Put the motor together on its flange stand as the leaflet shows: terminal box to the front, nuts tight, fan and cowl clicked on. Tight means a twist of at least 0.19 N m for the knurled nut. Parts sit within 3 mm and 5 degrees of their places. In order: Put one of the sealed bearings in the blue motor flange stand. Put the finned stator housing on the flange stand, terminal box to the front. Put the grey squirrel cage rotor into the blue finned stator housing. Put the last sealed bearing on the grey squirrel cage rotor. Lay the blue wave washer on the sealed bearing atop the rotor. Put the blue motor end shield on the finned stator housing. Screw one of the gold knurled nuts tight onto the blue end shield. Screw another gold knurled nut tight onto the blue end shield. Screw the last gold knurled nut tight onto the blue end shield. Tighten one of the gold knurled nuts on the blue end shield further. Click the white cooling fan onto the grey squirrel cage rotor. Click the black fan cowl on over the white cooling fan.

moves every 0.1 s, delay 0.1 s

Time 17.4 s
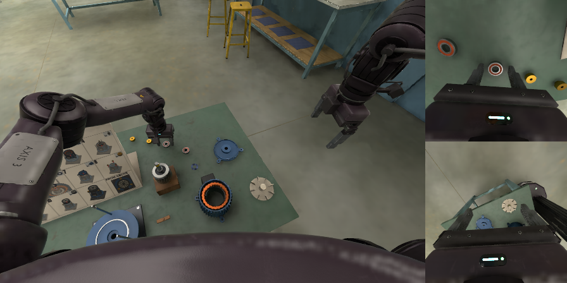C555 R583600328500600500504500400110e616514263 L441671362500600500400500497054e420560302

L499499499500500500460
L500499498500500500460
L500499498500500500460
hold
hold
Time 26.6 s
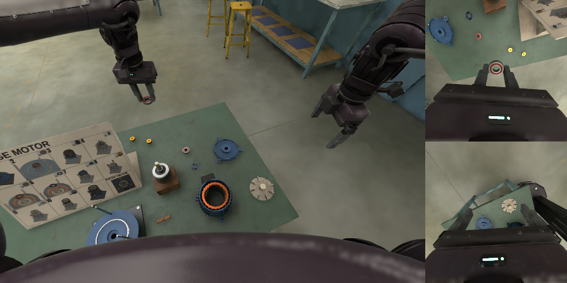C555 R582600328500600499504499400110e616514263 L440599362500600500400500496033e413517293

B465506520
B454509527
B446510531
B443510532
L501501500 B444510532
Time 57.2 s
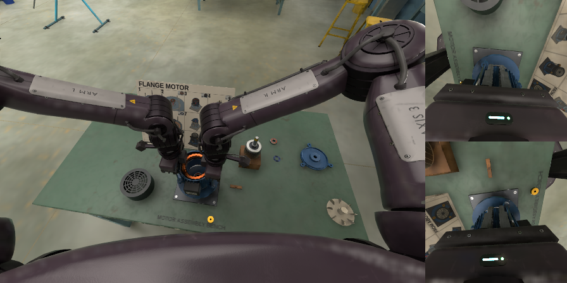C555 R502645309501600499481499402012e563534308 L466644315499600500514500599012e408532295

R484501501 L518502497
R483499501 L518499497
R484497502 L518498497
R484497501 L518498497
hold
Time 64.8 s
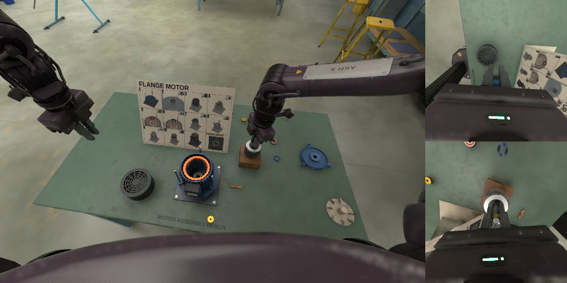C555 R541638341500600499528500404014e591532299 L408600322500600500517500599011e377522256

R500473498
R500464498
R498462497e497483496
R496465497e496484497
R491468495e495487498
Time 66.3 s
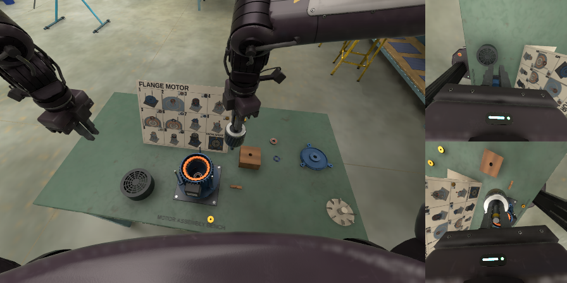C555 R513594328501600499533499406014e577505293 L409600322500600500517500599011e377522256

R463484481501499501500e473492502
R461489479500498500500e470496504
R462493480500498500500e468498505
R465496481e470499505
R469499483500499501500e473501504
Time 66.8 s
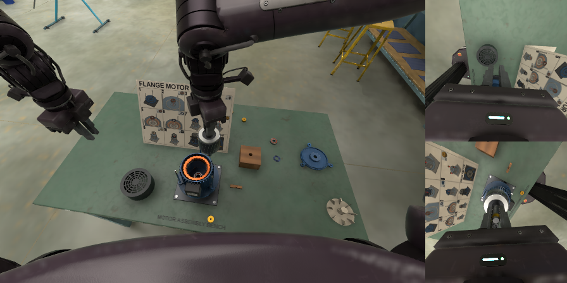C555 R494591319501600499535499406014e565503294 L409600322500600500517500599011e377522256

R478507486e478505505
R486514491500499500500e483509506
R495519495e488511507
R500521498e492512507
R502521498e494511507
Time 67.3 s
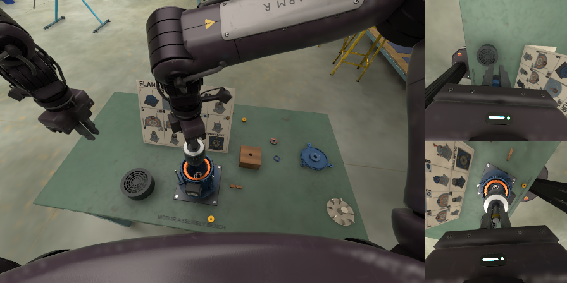C555 R485600315500600499537499407014e555507298 L409600322500600500517500599011e377522256

R502519498e494511506
R502514498e495509505
R501510498e495507504
R501504499e496504502
R501500498e497502501
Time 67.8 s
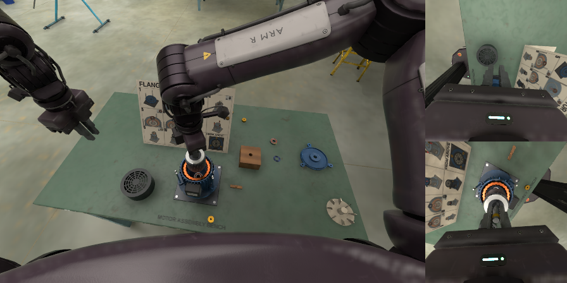C555 R485612315500600499537499407014e553513301 L409600322500600500517500599011e377522256

R502497499e498500500
R502495498e498499499
Re498499499
hold
hold
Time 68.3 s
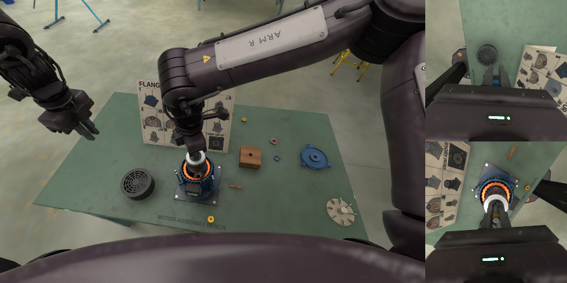C555 R485613315501600499537499407014e553514302 L409600322500600500517500599011e377522256

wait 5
R502495498
hold
hold
hold
R501496499
R500498499
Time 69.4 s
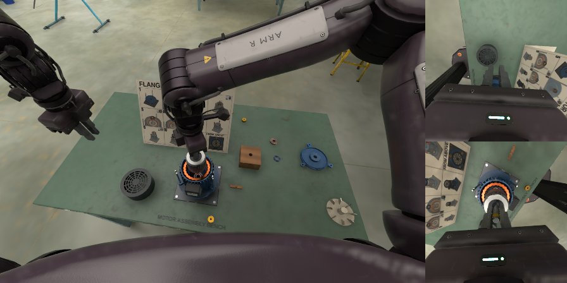C555 R485613315500600499537499407014e553514302 L409600322500600500517500599011e377522256

R500503498
R499507498
R500508499
R501508499e494506502
R502509498e494506502
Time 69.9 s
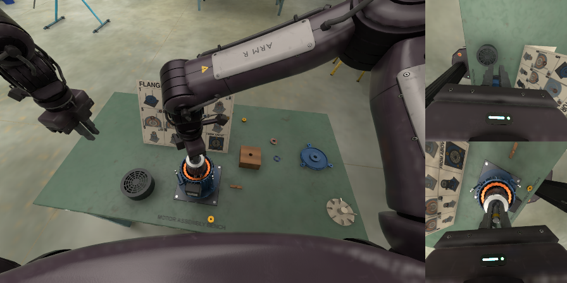C555 R484619315500600499537499407014e552517303 L409600322500600500517500599011e377522256

R501511498e494508503
R501512498e494509503
R501515498e494510503
R501515498e493511503
R501513498e494511503
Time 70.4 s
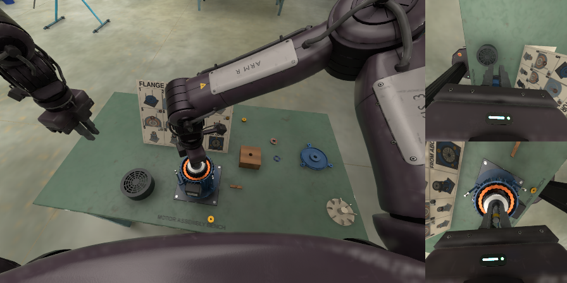C555 R484629315500600499537499407014e549522305 L409600322500600500517500599011e377522256

R502509498e495508502
R502506498e496505501
R501502499e496505501
R501499499e498504501
Re498501500
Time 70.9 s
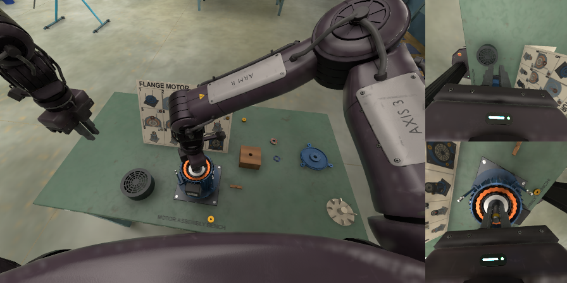C555 R484635315501600499537499407014e547527307 L409600322500600500517500599011e377522256

hold
R501498499
hold
R501494499
hold
hold
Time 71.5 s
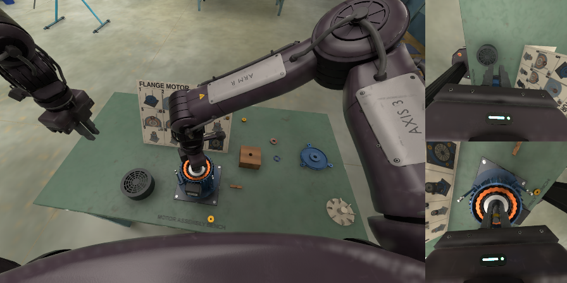C555 R484635315500600499537499407014e548527307 L409600322500600500517500599011e377522256

hold
R501499498500500500518
R501500498
R501502498501500500500
hold
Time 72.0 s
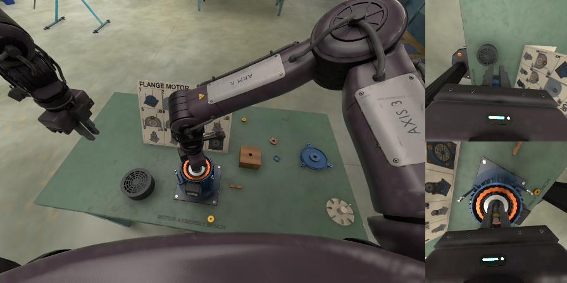C555 R484636315501600500537499407021e547527307 L409600323500600500517500599011e377522257

hold
hold
hold
hold
R502492499
R502482499
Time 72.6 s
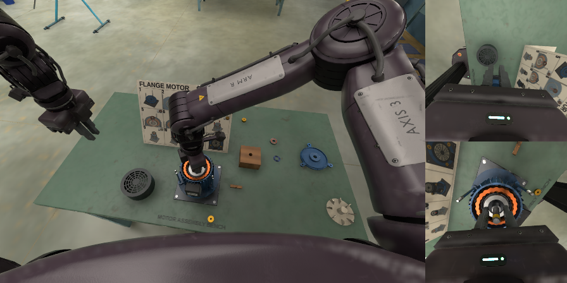C555 R484636315501600500537500407032e547527307 L409600323500600500517500599011e377522257

R504468501
R509460503500500501522
R524469512e524480493
R539484520
R546494525
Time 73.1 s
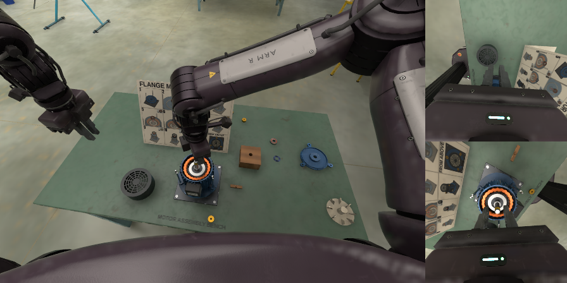C555 R489621318500600500537500407032e556518305 L409600323500600500517500599011e377522257

R548499526
R548503526
R547507525500501499500e524501495
R546512524e520503496
R544517524e522514499
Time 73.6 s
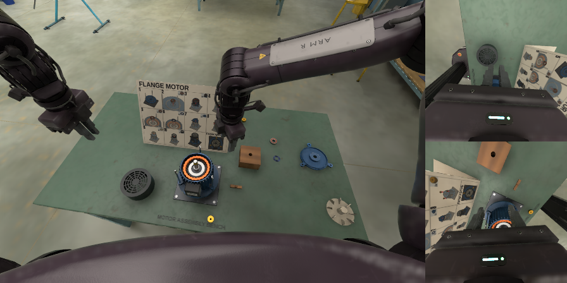C555 R514621332500600500536500407054e573517301 L409600323500600500517500599011e377522256

R543522523e526528502
R544524523e524531502
R544525523e519530501
R543525522e515526500
R542524522e511525500
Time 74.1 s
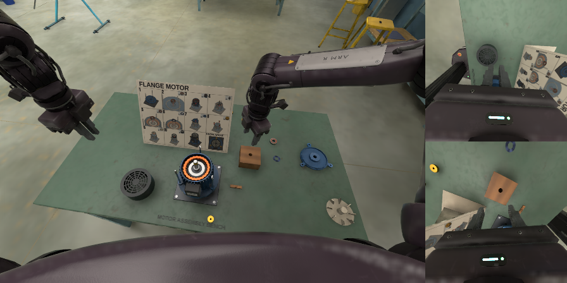C555 R538634346500600499536499407054e587530301 L409600323500600500517500599011e377522256

R541524522501501500500e508523500
R542525523e505525501
R542524523e501525502
R542525522e496523504
R540524521e491522506
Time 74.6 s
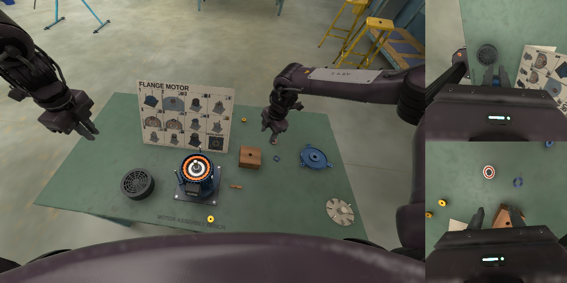C555 R561647359500600500535500406054e591542301 L408600323500600500517500599011e377522256

R532521517e489522506
R522520511e488522505
R511514505
R503508501
R500503499
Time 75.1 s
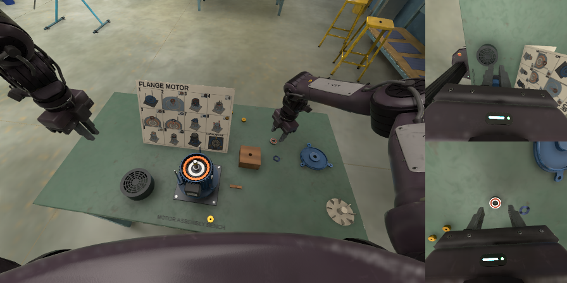C555 R576659367500600500535500406054e588553302 L408600322500600500517500599011e376522256

R500501498500501500500
hold
hold
hold
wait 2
R500499499
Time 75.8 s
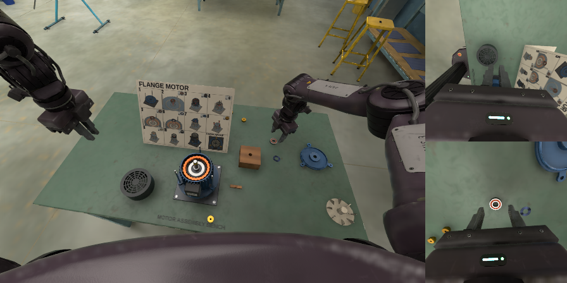C555 R576661367500600500534500406054e587554303 L408600322500600500517500599011e377522256

hold
R500499498
R500499498
hold
R500500499
R499505498
R499511498
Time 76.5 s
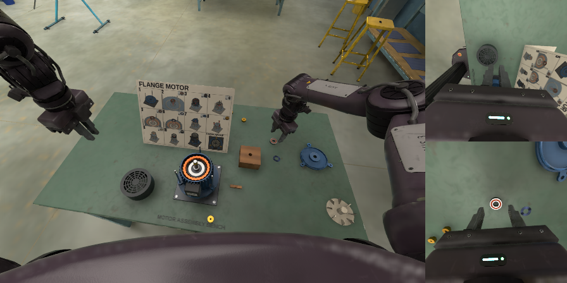C555 R575661368500600500534500406054e587554303 L408600322500600500517500599011e377522256

R499517498
R499520499
R499519498
R500513498
R500506498
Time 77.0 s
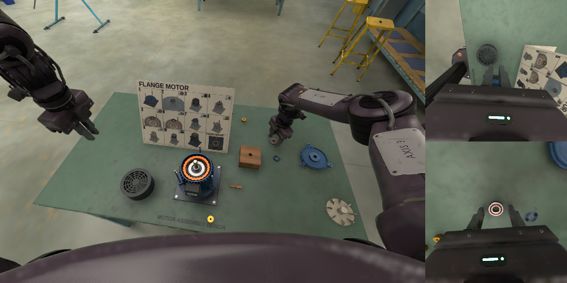C555 R575671367500600499534499406054e583560303 L409600322500600500517500599011e377522256

hold
hold
R501499499500500500475
hold
R500499498
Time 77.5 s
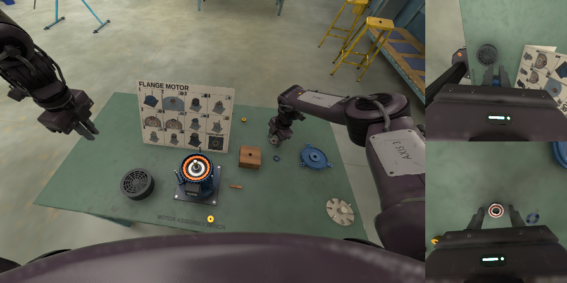C555 R575672367500600499534499406054e582561304 L408600322500600500517500599011e376522256

hold
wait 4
R501499498500500500495
hold
hold
hold
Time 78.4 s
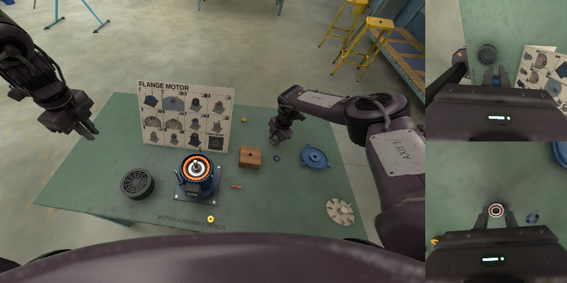C555 R575672367500600499534499406034e582561304 L408600322500600500517500599011e377522256

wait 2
R499492498
R497484497
R488475492
R478468485
R471466481500499500500
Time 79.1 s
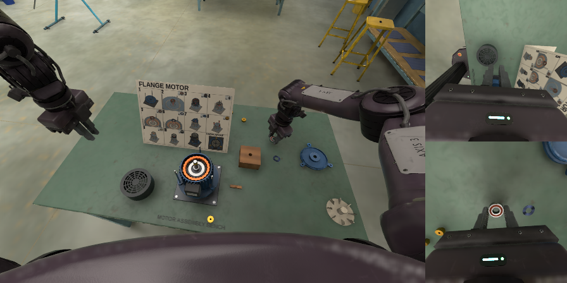C555 R571664365500600500534500406034e586557303 L408600322500600500517500599011e376522256

R467467479e507479498
R464469478e503481499 Le502497503
R463471478e500486500
R463473477e498488501
R462472477
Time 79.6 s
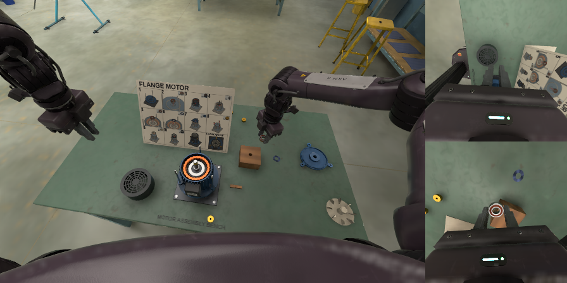C555 R552647354500600500535500406034e592545300 L409600322500600500517500599011e377522256

R462473477
R462473477
R462472477500499500500e487484505
R463473477e480476506
R463473477e477471505
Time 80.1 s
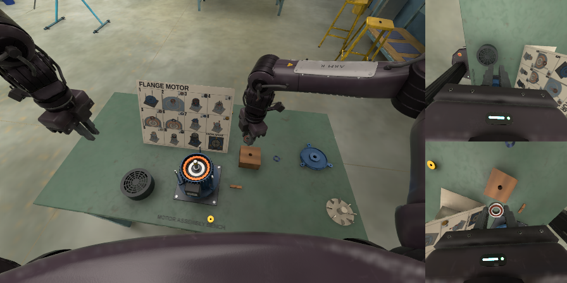C555 R531632342501600500536500407034e588538302 L409600322500600500517500599011e377522256

R463473477e478476504
R462475476e475480504
R460479475e472481504
R459486475e469488505
R458492474500499501500e468496506
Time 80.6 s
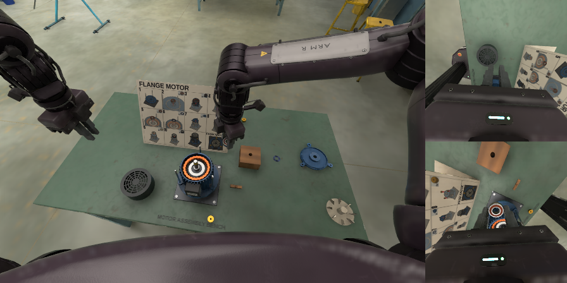C555 R509619329501600500536500407034e576525304 L409600323500600500517500599011e377522256

R457494474e466499506
R459494474e462491502
R466496478e466490499
R474497483
R486500490
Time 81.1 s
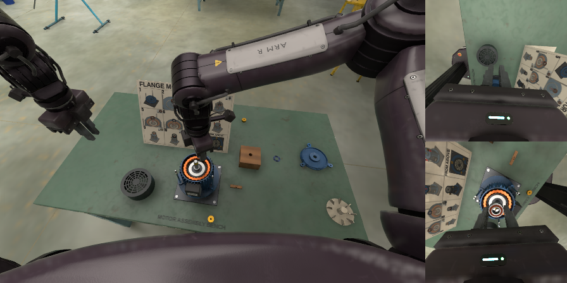C555 R488617317500600500537500407034e558520305 L409600323500600500517500599011e377522257

R495503496
R500503498
hold
hold
hold
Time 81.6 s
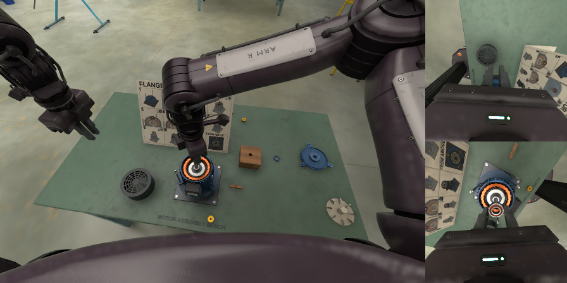C555 R485618315500600500536500407034e554521305 L409600323500600500517500599011e377522257

hold
hold
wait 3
R502500500
hold
hold
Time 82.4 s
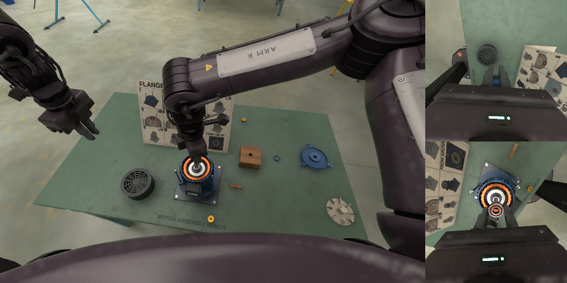C555 R485618315500600500537500407034e554521306 L409600323500600500517500599011e377522257

hold
R500503498
R499507498
R499511499
R499513499
R500514498
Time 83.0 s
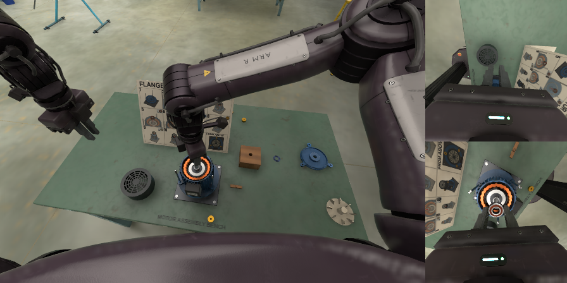C555 R484622315500600500537500407034e553523306 L409600323500600500517500599011e377522257

R501514499
R501516499
R502518499
R502518499
R501516499
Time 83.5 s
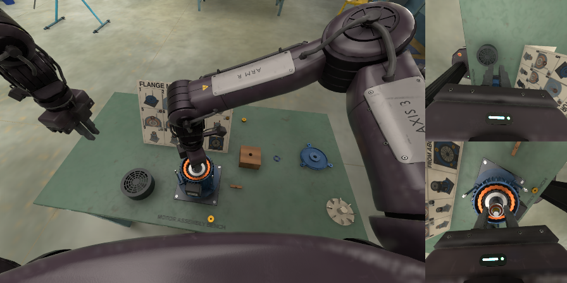C555 R484631315500600500537500407034e551529308 L409600323500600500517500599011e377522257

R501511499
R502507499
R501503499
hold
hold
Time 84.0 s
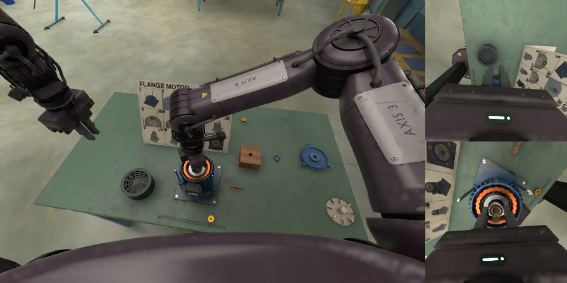C555 R484636315500600500536500407034e550532309 L409600323500600500517500599011e377522257

hold
R501499499
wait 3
R501500499500500500515
R501500499500500500511
R502501499
hold
R501500499
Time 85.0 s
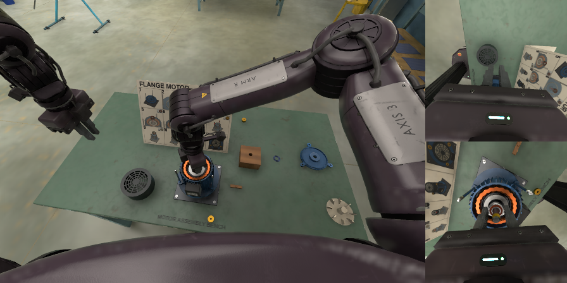C555 R484636315500600500536500407042e550532309 L409600323500600500517500599011e377522257

hold
hold
hold
hold
hold
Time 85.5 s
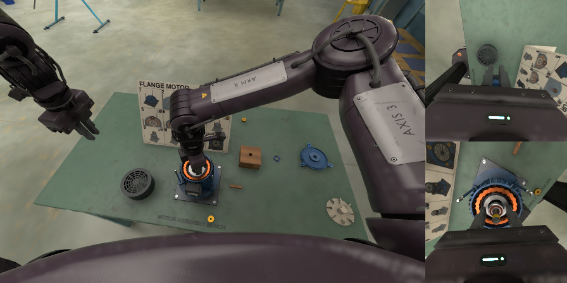C555 R484636315500600500537500407045e550532309 L409600323500600500517500599011e377522257

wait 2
R501492499
R502483499
R504471499
R509463501500500500505
R523469506
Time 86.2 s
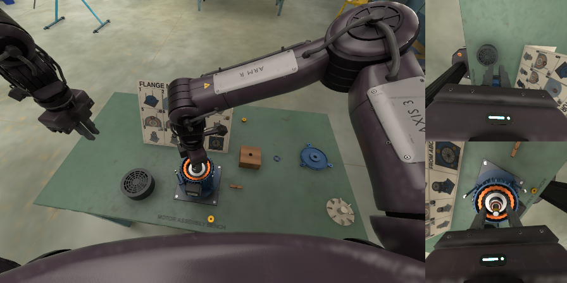C555 R485627315500600500537500407045e552529308 L409600323500600500517500599011e377522256

R539482511500499500500e533486494
R548493514
R550498515
R550502514
R549504514
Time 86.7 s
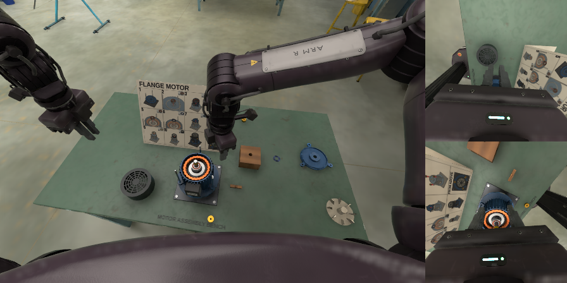C555 R507620322500600500537500407050e571522304 L409600323500600500517500599011e377522257

R548509513500499499500e531501489
R548514513e526504490
R546520513e525509491
R544525513500500500500e522513493
R543527512500499500500e518514494
